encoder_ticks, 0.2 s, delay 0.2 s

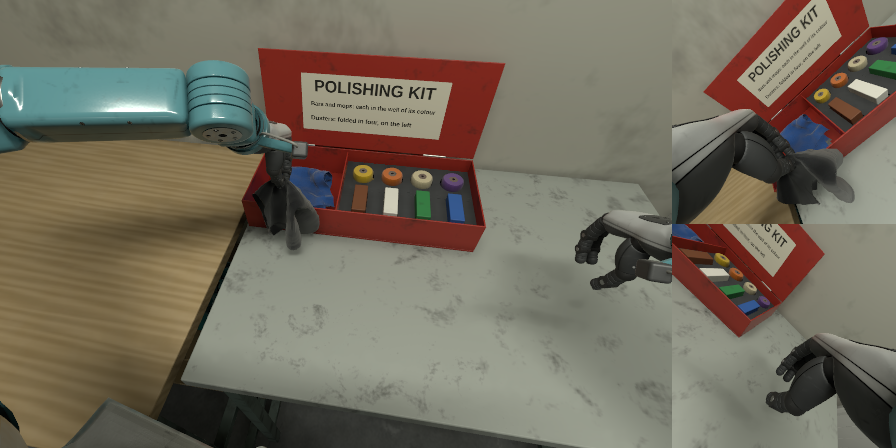R joints 72 58 -69 114 53 -66 43, 523 -234 952, 0 0 -100, 97 25 0, 28, tips 15 25 124, 21 68 125, 4 68 125. L joints 97 59 -95 118 51 -75 78, 518 265 978, 0 0 -100, -98 -21 0, 0, tips 15 -41 123, 21 -55 125, 4 -55 125. Torso joints 303. Base. Head 20 49. Camera 143 27 1356, 62 23 -75, 34 -94 0
2869,2705,1258,3343,2651,1299,2542,28,15,25,124,21,68,125,4,68,125,3154,2715,962,3391,2631,1196,2935,0,15,-41,123,21,-55,125,4,-55,125,303,0,0,2048,2276,2602

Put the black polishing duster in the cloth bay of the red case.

2869,2705,1258,3343,2651,1299,2542,28,15,25,124,21,68,125,4,68,125,3129,2699,957,3334,2614,1235,2916,0,18,-55,117,20,-44,120,5,-50,122,303,0,0,2048,2276,2602
